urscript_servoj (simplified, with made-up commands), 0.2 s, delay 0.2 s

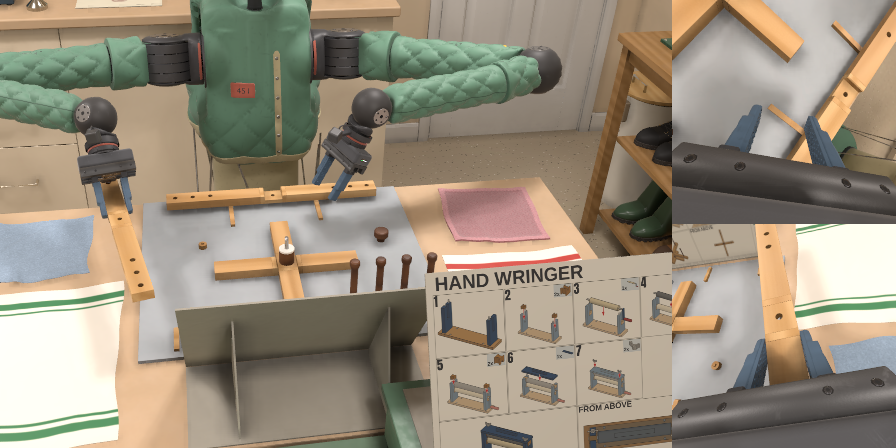R joints 104 74 -94 128 -118 58 51, 734 -338 124, 76 18 -63, 22 -97 -1, 40. L joints 104 56 -94 127 -77 61 8, 629 112 83, 13 -49 -86, -89 -44 12, 54. Torso joints 500. Base. Camera 2182 -134 1060, -81 14 -56, 15 99 3
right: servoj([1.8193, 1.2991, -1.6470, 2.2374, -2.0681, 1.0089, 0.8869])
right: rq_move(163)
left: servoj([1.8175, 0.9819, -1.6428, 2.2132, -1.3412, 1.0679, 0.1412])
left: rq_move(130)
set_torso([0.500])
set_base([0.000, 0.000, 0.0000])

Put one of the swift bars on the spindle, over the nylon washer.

right: servoj([1.8180, 1.3003, -1.6471, 2.2387, -2.0733, 1.0059, 0.8894])
right: rq_move(186)
left: servoj([1.7392, 1.0032, -1.5877, 2.2848, -1.2831, 0.9043, -0.1119])
set_base([0.000, 0.000, 0.0003])
